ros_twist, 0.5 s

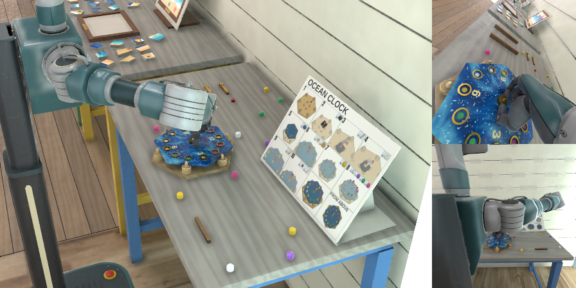R 412 -92 43, 2 -1 -100, 25 97 -1, 10, tips 18 29 106, 18 64 108, 6 45 63, -10 42 56, -22 42 51. Base. Camera -107 -1538 1049, 32 77 -55, 93 -38 0

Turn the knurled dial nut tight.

twist: {linear: {x: -0.003, y: -0.005, z: -0.002}, angular: {x: 0.00, y: 0.00, z: -1.15}}
gripper: {position: 0.000}
thumb: {thumb_x: 0.000, thumb_y: 0.000, thumb_z: 0.000}
index: {index_x: 0.000, index_y: 0.000, index_z: 0.000}
middle: {middle_x: 0.000, middle_y: 0.000, middle_z: 0.000}
ring: {ring_x: 0.000, ring_y: 0.000, ring_z: 0.000}
little: {little_x: 0.000, little_y: 0.000, little_z: 0.000}
cmd_vel: {linear: {x: 0.000, y: 0.000}, angular: {z: 0.000}}
